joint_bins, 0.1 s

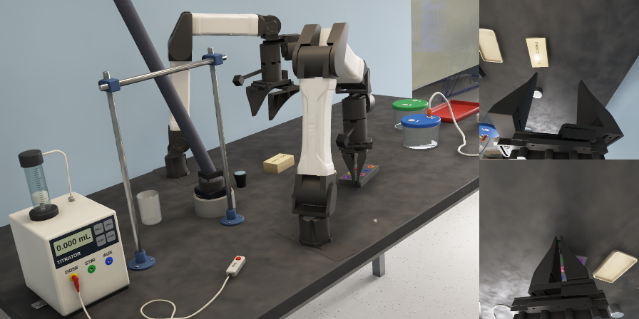R joints 29 15 109 63 92 -12, 290 -193 37, -9 -9 -99, -65 76 -1, 7. L joints 26 8 89 84 89 28, 286 165 150, -3 1 -100, -3 100 1, 75. Camera -646 -1149 573, 51 80 -32, 82 -57 -11

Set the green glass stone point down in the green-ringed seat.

128 124 129 117 125 134 7 128 128 128 128 128 128 255
